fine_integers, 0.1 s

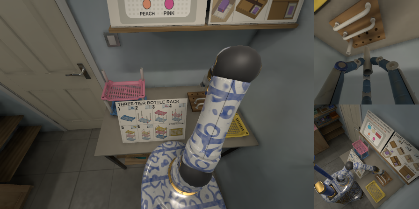R 553 -294 220, 45 -26 -86, 81 53 26, 15, tips 0 -14 147, 15 10 147, -12 7 146. Base. Camera 13 140 787, 60 -9 -80, -15 -99 0
55334,-29449,21963,13046,22458,-16,1474,0,-1421,14688,1494,962,14731,-1210,728,14599,0,0,0

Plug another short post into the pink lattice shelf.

55305,-24688,24084,12099,22820,346,3,0,-76,14042,-260,-275,13684,280,-166,13709,5,-2,-3
